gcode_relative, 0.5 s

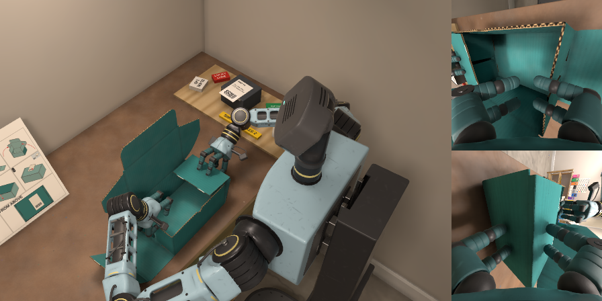R 424 -126 85, 3 87 -49, 2 49 87, 54, tips 19 -36 119, 19 35 118, -19 35 118, -19 -32 116. L 436 89 98, -2 -56 -83, 4 83 -56, 17, tips 20 16 109, 19 -17 109, -19 -17 109, -19 17 109. Base. Camera -175 670 1311, 37 -56 -74, -82 -57 2

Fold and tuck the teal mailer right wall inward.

T1 G91 G1 X-0.5 Y11.2 Z-16.6 A-13.9 B0.5 C0.0 S47.6
T1 M100 (thumb) 0.0 11.8 -7.8
T1 M100 (index) 0.0 -1.3 -2.7
T1 M100 (middle) 0.0 -1.3 -1.8
T1 M100 (ring) 0.0 3.0 -2.2
T2 G91 G1 X0.0 Y0.0 Z0.0 A0.0 B0.0 C0.0 S22.5
T2 M100 (ring) 0.0 -1.3 0.0
